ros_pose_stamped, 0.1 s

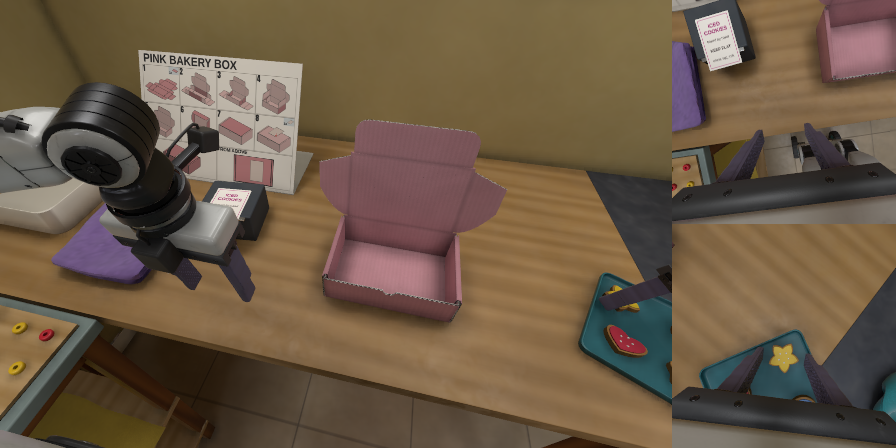R 561 -427 875, 22 14 -97, 52 -85 0, 75. L 348 238 992, 13 0 -99, 0 -100 0, 75. Base. Head 13 46. Camera 148 19 1375, 67 16 -72, 23 -97 0
right_pose: {position: {x: 0.5615, y: -0.4271, z: 0.8747}, orientation: {x: -0.954, y: -0.268, z: -0.125, w: 0.036}}
right_gripper: {position: 0.0750}
left_pose: {position: {x: 0.3483, y: 0.2381, z: 0.9916}, orientation: {x: 0.998, y: 0.001, z: 0.065, w: 0.001}}
left_gripper: {position: 0.0746}
base: {forward: 0.0000, left: 0.0000, turn_left: 0.000}
head: {pan: 0.236, tilt: 0.808}

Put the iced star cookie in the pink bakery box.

right_pose: {position: {x: 0.5616, y: -0.4265, z: 0.8690}, orientation: {x: -0.954, y: -0.268, z: -0.126, w: 0.035}}
right_gripper: {position: 0.0735}
left_pose: {position: {x: 0.3485, y: 0.2383, z: 0.9913}, orientation: {x: 0.998, y: 0.001, z: 0.065, w: 0.001}}
base: {forward: -0.0001, left: 0.0000, turn_left: 0.000}
head: {pan: 0.237, tilt: 0.808}
